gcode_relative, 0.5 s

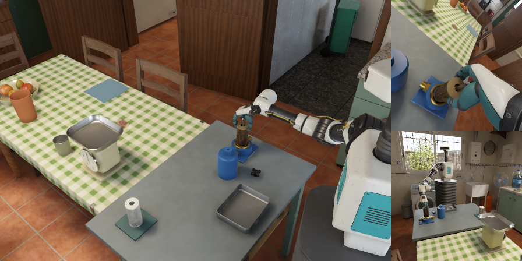R 488 -599 160, 0 0 -100, 97 -26 0, 49, tips 16 15 124, 24 78 125, 5 78 125, -10 41 61, -21 40 55. Base. Camera 185 755 1258, 29 -72 -63, -94 -35 -3

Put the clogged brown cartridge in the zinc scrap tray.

G91 G1 X0.1 Y-0.3 Z64.1 A0.0 B0.0 C0.0 S34.2
M100 (thumb) -0.9 -0.5 0.1
M100 (ring) 0.1 1.1 -2.4
M100 (little) -0.6 0.0 -2.2
